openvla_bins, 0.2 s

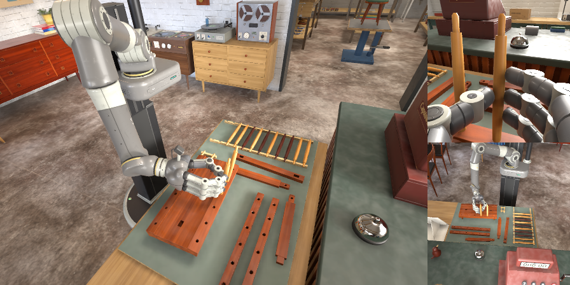R 21 115 703, 98 19 -2, -14 67 -73, 11, tips 0 -18 175, 30 16 178, 0 16 177, -30 16 178. Base. Camera 1500, -5 -77 -64

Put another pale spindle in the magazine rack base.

128 128 128 128 128 128 24 128 123 129 128 132 129 128 132 129 128 132 129 128 128 128
